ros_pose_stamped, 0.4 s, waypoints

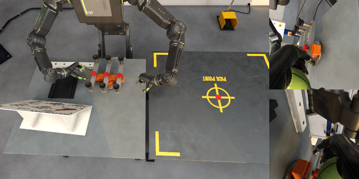R 377 -95 91, 1 78 -63, -100 2 1, 38, tips 15 10 125, 15 83 126, 6 44 75, -10 40 67, -21 39 60. L 473 270 113, 25 -47 -85, 78 61 -11, 35, tips 15 -12 124, 15 -82 126, 6 -43 74, -10 -40 65, -22 -39 59. Base. Camera 927 274 965, -45 -4 -89, -4 100 -3
right_pose: {position: {x: 0.3767, y: -0.0949, z: 0.0912}, orientation: {x: -0.630, y: 0.645, z: 0.304, w: 0.308}}
right_gripper: {position: 0.0381}
right_thumb: {thumb_x: 0.0151, thumb_y: 0.0102, thumb_z: 0.1245}
right_index: {index_x: 0.0155, index_y: 0.0831, index_z: 0.1256}
right_middle: {middle_x: 0.0063, middle_y: 0.0436, middle_z: 0.0747}
right_ring: {ring_x: -0.0099, ring_y: 0.0400, ring_z: 0.0666}
right_little: {little_x: -0.0212, little_y: 0.0392, little_z: 0.0596}
left_pose: {position: {x: 0.4726, y: 0.2700, z: 0.1132}, orientation: {x: 0.406, y: 0.870, z: -0.166, w: 0.223}}
left_gripper: {position: 0.0353}
left_thumb: {thumb_x: 0.0150, thumb_y: -0.0122, thumb_z: 0.1244}
left_index: {index_x: 0.0152, index_y: -0.0819, index_z: 0.1257}
left_middle: {middle_x: 0.0062, middle_y: -0.0432, middle_z: 0.0742}
left_ring: {ring_x: -0.0098, ring_y: -0.0401, ring_z: 0.0652}
left_little: {little_x: -0.0216, little_y: -0.0388, little_z: 0.0588}
base: {forward: 0.0000, left: 0.0000, turn_left: 0.000}

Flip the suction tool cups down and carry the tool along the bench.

right_pose: {position: {x: 0.3769, y: -0.0949, z: 0.0912}, orientation: {x: -0.629, y: 0.646, z: 0.304, w: 0.307}}
right_gripper: {position: 0.0385}
right_thumb: {thumb_x: 0.0152, thumb_y: 0.0101, thumb_z: 0.1245}
right_index: {index_x: 0.0155, index_y: 0.0829, index_z: 0.1256}
right_middle: {middle_x: 0.0063, middle_y: 0.0436, middle_z: 0.0748}
right_ring: {ring_x: -0.0099, ring_y: 0.0400, ring_z: 0.0668}
right_little: {little_x: -0.0205, little_y: 0.0387, little_z: 0.0596}
left_pose: {position: {x: 0.4265, y: 0.2234, z: 0.1014}, orientation: {x: 0.554, y: 0.743, z: -0.254, w: 0.276}}
left_gripper: {position: 0.0383}
left_thumb: {thumb_x: 0.0149, thumb_y: -0.0104, thumb_z: 0.1244}
left_index: {index_x: 0.0153, index_y: -0.0838, index_z: 0.1256}
left_middle: {middle_x: 0.0062, middle_y: -0.0438, middle_z: 0.0750}
left_ring: {ring_x: -0.0099, ring_y: -0.0401, ring_z: 0.0654}
left_little: {little_x: -0.0214, little_y: -0.0388, little_z: 0.0589}
base: {forward: 0.0001, left: 0.0000, turn_left: 0.000}
